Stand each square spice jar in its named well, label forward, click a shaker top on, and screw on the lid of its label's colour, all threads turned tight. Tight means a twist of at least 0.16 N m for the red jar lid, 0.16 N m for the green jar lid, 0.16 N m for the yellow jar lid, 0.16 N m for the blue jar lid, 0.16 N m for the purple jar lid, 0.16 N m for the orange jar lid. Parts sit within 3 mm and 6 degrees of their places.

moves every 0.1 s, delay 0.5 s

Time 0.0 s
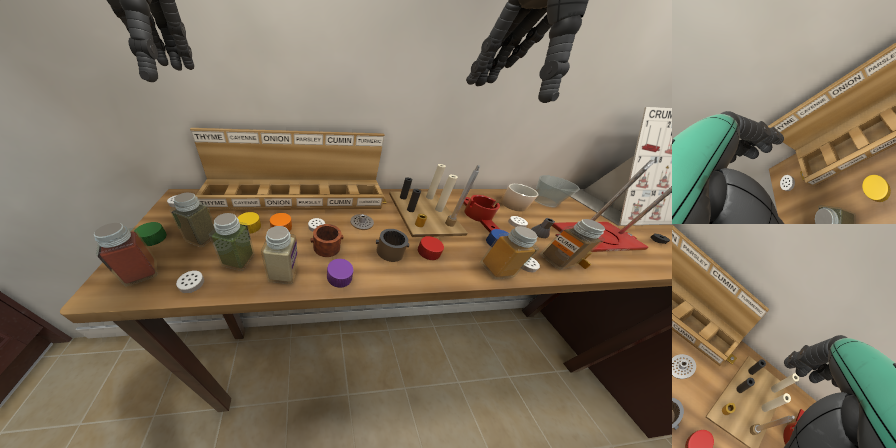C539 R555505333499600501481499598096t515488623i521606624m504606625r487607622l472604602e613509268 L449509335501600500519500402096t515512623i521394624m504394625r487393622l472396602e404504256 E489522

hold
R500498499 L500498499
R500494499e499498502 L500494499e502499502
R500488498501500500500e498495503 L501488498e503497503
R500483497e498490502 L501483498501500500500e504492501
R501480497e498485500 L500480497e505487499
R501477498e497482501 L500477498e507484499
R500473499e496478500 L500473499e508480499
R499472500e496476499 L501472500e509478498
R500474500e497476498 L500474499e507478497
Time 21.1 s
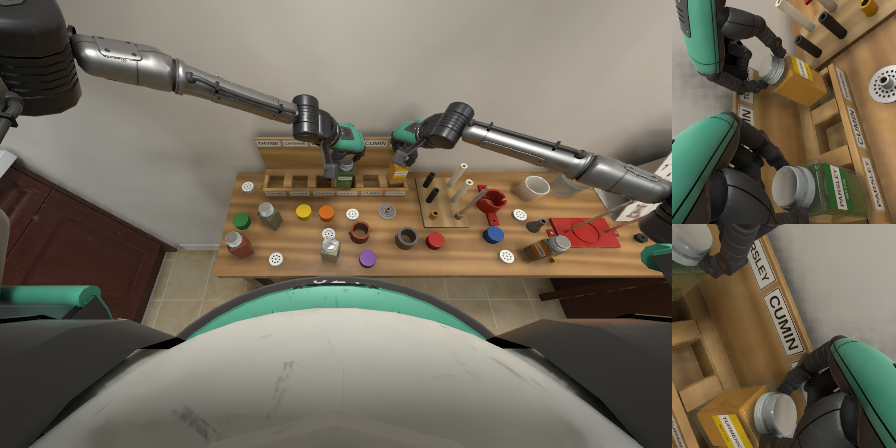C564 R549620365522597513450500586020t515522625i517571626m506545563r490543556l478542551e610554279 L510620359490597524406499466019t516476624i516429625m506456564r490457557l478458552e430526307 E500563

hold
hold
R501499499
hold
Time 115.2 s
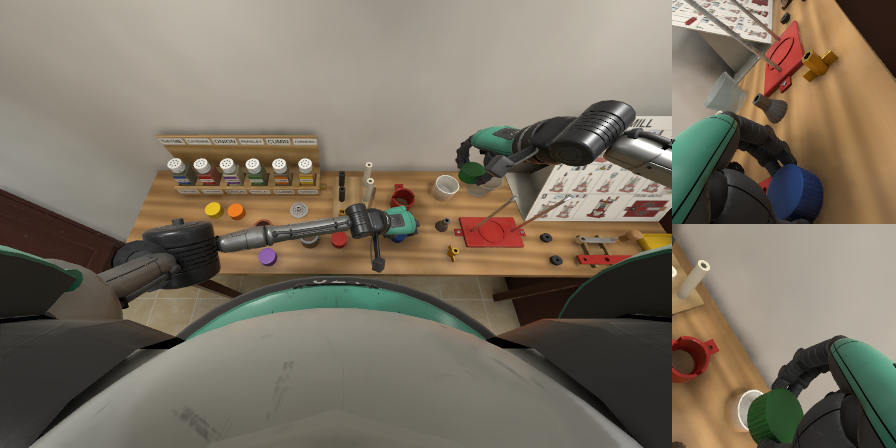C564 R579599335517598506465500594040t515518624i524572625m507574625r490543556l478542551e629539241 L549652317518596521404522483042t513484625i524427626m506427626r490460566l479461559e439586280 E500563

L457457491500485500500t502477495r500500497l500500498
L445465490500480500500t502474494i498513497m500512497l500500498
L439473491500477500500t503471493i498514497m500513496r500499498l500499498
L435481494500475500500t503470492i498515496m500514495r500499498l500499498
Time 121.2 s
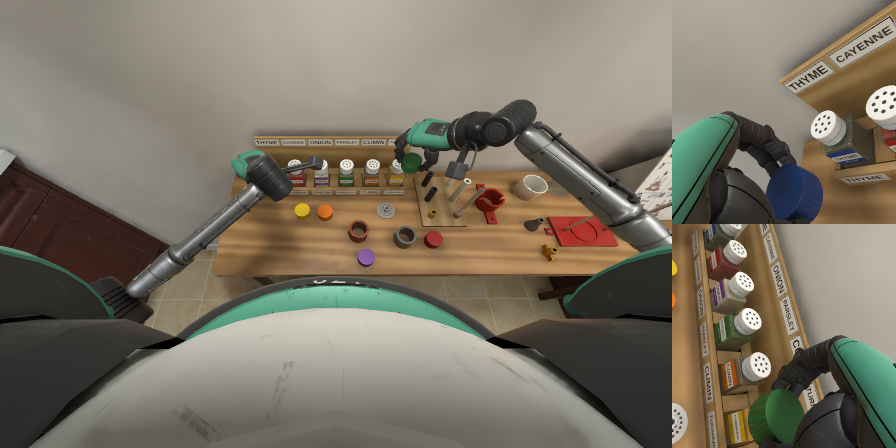C564 R543608351500598520414490550040t513518624i524571625m507574625r490543556l478542551e609570264 L452618341473596508555522419040t513483624i524428625m506428625r490457555l478458550e420592261 E500563

R471516513501485503500 L499510518
R486511505 L499507507
L500502501501500500500t502479495i499511497m501509497
Rt503521496i498491498m499489497
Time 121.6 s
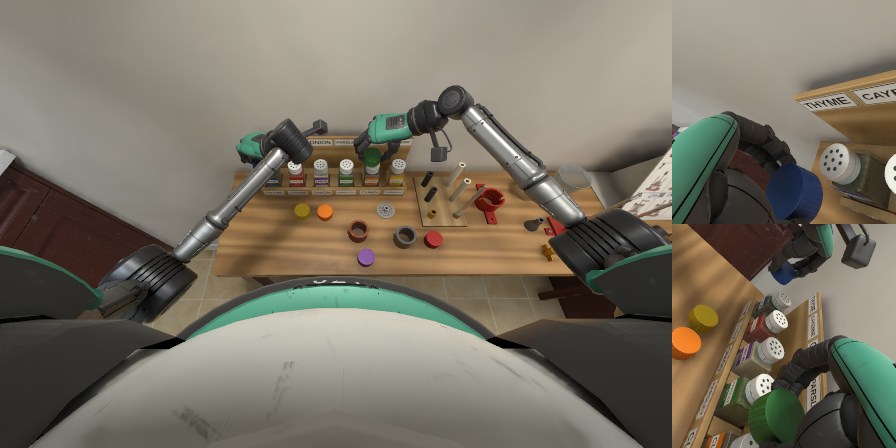C564 R520615360480597516402480499039t513518624i524571625m507574625r490543556l478542551e587574284 L452617355472596503568522430040t513483624i524428625m506428626r490457555l478458550e429589272 E500563

Lt502479496
Lt502478496i498511498
R500500501m500490497
L500499500e492495505
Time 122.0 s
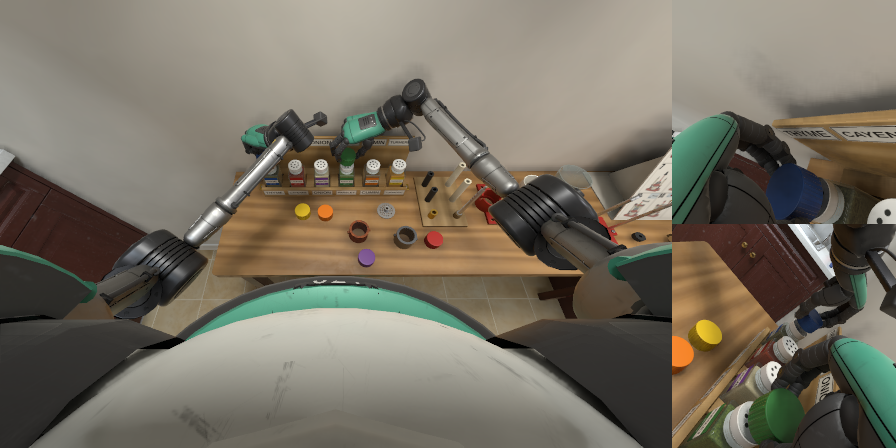C564 R509620365474596512405477481039t513518624i524571625m507574625r490543556l478542551e576573290 L452621362472596503568522430040t513483624i524428625m506428626r490457555l478458550e432588274 E500563

Le482487513
L500498501e476480518
L499499501500500500500e477477519
Lt503475495i498512497m499510497e479475519
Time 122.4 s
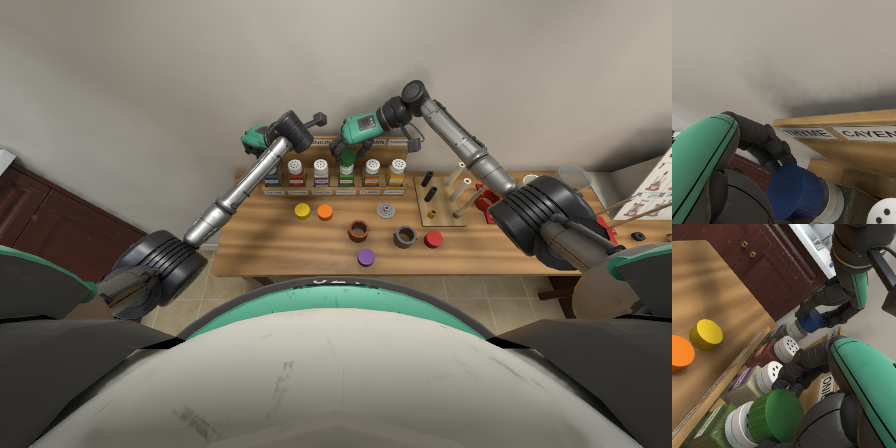C564 R509620365474596513405477481040t514517624i523571625m506574625r490543556l478542551e576573290 L451620362472596504568522430041t513484624i524428625m507428625r490457555l478458550e431588274 E500563

Lt503472494i498514497m499512497e482474518
L500499500t503469492i498515496m499513496e485473518
Lt503474494i498513497m500511497e487472518
Lt503471493i498515496m500513496e490474516
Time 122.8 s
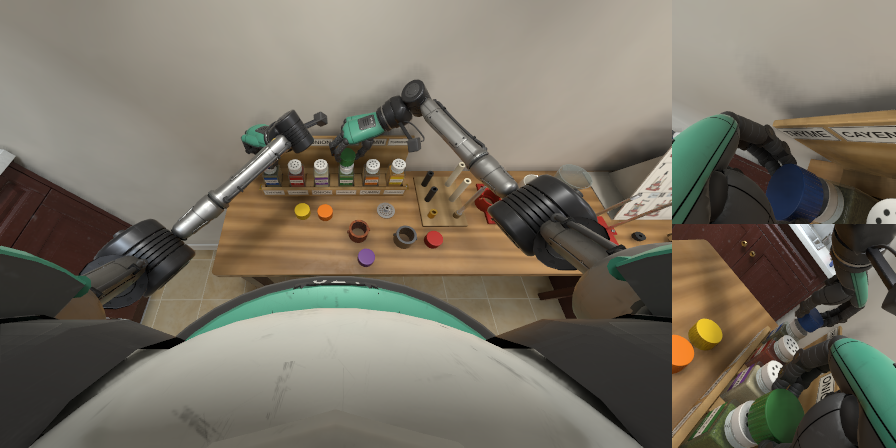C564 R509620365475596513404477481040t514517624i523571625m507574625r490543556l478542551e576573290 L452620362472596504568523430041t513484624i524428625m507428625r490457555l478458550e423581281 E500563

L500499500t503470492
Lt503472493
Lt502478496i499511498m500509498
hold
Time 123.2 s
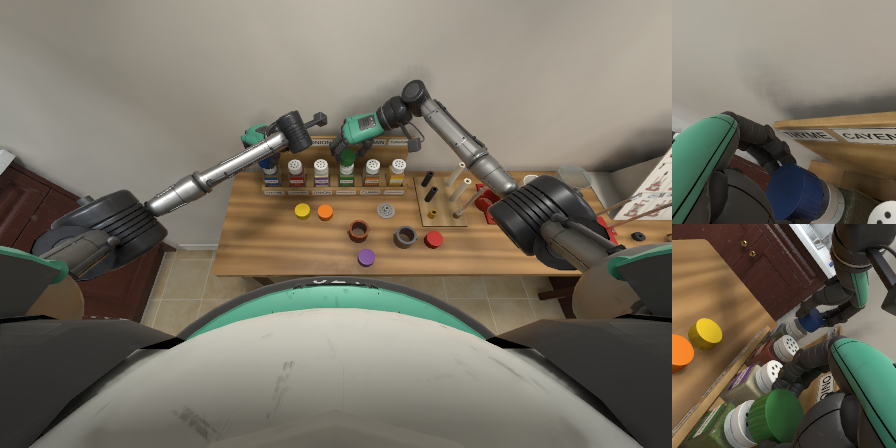C564 R509620365475596513404477481040t514517624i523571625m507574625r490543556l478542551e576573290 L452621362472596504568523430040t513483624i524428625m506428626r490457555l478458550e418574286 E500563

Lm500509497
R501500499 L501501500500500501500
R502502495502499501500 L503503501500500504500
R504503493503499502500 L505505502500500506500
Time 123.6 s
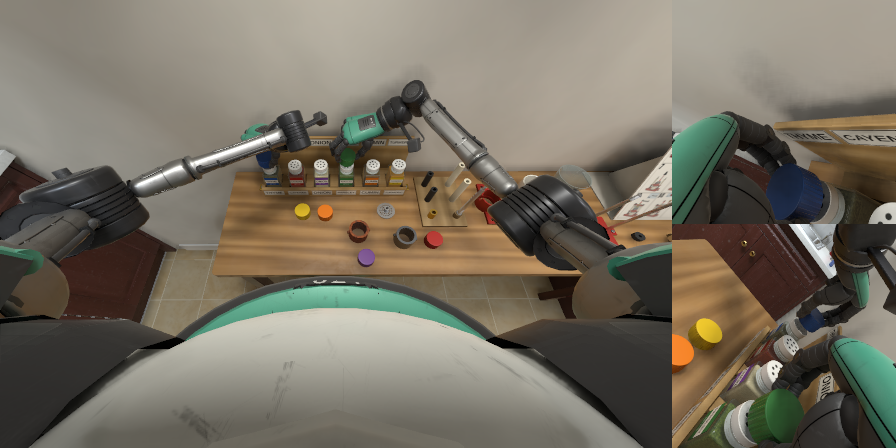C564 R509620365475596513404477481040t514517624i523571625m507574625r490543556l478542551e576573290 L452621362472596503568522430040t513483624i524428625m506428626r490457555l478458550e416567290 E500563

R504503493502500503500 L506504502500500506500e512499507
R503502496501500502500t503522495i499491498 L504504501500500505500
R500504498501500501500 L500504500
R497504501 L497505500
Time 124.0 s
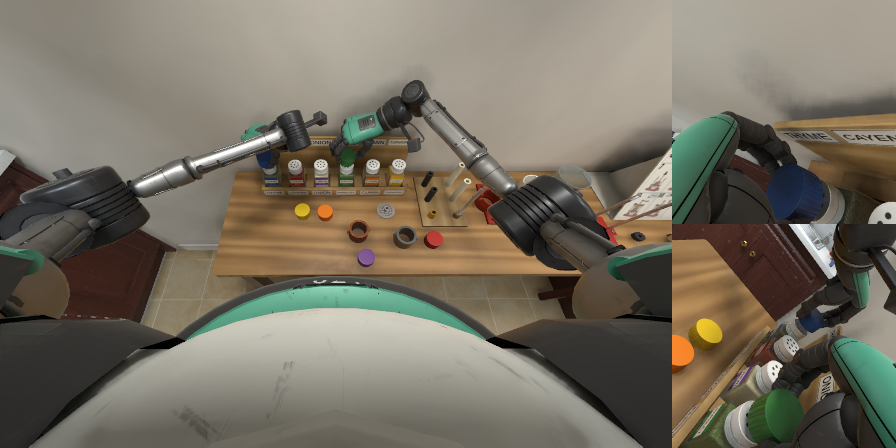C564 R509621365474596513405477481040t514517624i523571625m507574625r490543556l478542551e577574290 L452621362471596503568523430040t513484624i524428626m506428626r490457555l478458550e417567290 E500563

R496505502 L495505500
R496505502499500498500 L495504500500500498500
R497504502497500495500 L496504500500500494500
R497503502495500493500 L497503500500500491500
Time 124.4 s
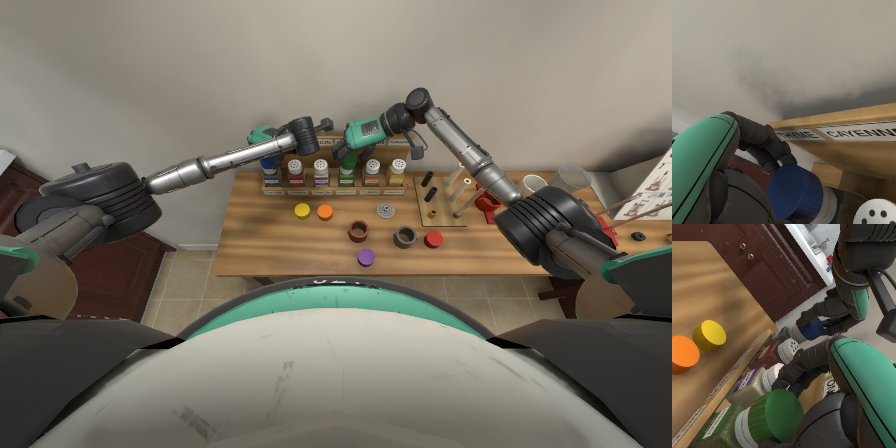C564 R510622362472595515405475480040t514517624i524571625m507574625r490543556l478542551e579576287 L453622363464593503566528430040t513484624i524428626m506428626r490457555l478458550e420567292 E500563

R497502502494500492500 L497503500500500490500
R498502501496500493500 L498503500500500492500
R499501500498500496500
hold
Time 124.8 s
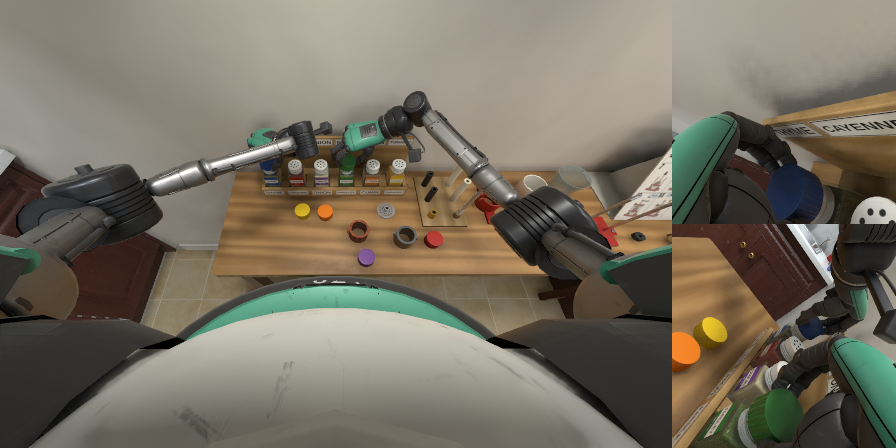C564 R509624363473595515405476480040t515518624i524572625m507574625r490543556l478542551e576575289 L452625363465594503566527430040t513484624i524428626m506428626r490457555l478458550e419568291 E500563

hold
hold
R500500500
hold
